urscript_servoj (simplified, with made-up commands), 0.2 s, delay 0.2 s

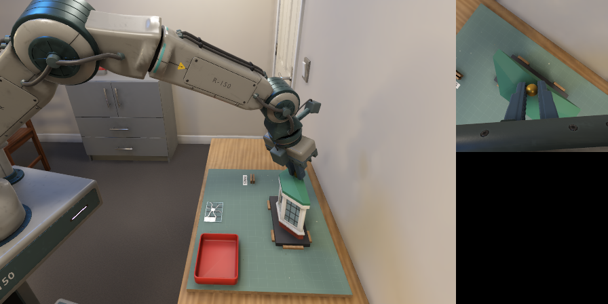R joints -7 48 26 73 -11 41 -26, 698 307 176, 26 32 -91, 81 -58 2, 15. Torso joints 586. Camera 687 -264 554, -24 83 -51, 96 27 -1
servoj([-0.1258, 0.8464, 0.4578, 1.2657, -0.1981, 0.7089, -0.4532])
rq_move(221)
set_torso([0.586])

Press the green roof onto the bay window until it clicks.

servoj([-0.1279, 0.8431, 0.4556, 1.2675, -0.2006, 0.7032, -0.4515])
rq_move(186)
